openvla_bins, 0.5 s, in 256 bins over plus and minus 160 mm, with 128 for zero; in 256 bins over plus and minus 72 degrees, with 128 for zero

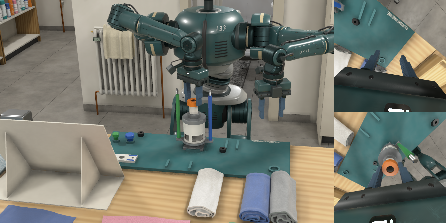R 91 -40 1795, 4 91 40, -67 -27 69, 43. L 355 9 1738, 4 92 40, 99 -9 11, 56. Base. Camera 886, -4 -92 -40

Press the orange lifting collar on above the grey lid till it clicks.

129 135 131 128 128 128 78 128 128 128 128 128 128 130 128 128 128
